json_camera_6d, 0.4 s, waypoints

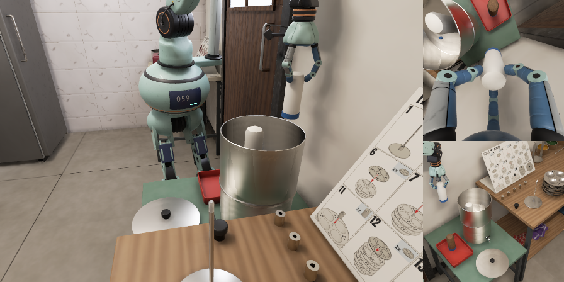R 251 -192 751, 2 89 46, 74 -32 59, 44, tips 0 -29 145, 26 15 146, -26 15 146. Base. Camera 1179, 0 -89 -46
{"arm": {"position": [0.251, -0.192, 0.751], "rotation": [-0.672, -0.330, 0.663, 0.740, -0.318, 0.593], "gripper": 0.044, "thumb": [0.000, -0.029, 0.145], "index": [0.026, 0.015, 0.146], "middle": [-0.026, 0.015, 0.146]}, "base": [0.000, 0.000, 0.000]}

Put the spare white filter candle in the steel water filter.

{"arm": {"position": [0.227, -0.224, 0.682], "rotation": [-0.922, -0.172, 0.347, 0.387, -0.431, 0.815], "gripper": 0.029, "thumb": [0.000, -0.003, 0.132], "index": [-0.008, -0.004, 0.125], "middle": [0.008, -0.005, 0.124]}, "base": [0.000, 0.000, 0.000]}
